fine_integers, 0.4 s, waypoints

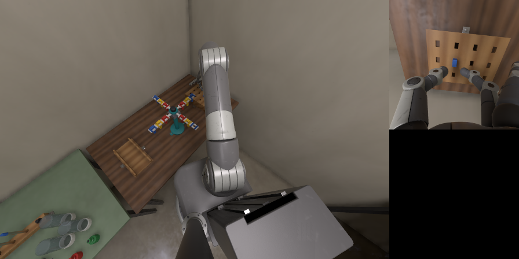R 717 -228 135, -4 -2 -100, 86 51 -4, 27, tips 0 -26 176, 30 125 157, 0 24 178, -30 125 157. Base. Camera 3 133 869, 47 -18 -86, -36 -93 0
71712,-22756,13539,-15436,-27020,533,2722,0,-2605,17551,3034,12490,15679,0,2447,17827,-3034,12476,15695,0,0,0

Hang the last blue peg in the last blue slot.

71716,-22649,8817,-16061,-26757,546,2658,0,-2620,17546,3034,12461,15703,0,2436,17832,-3034,12424,15733,-28,1,-6
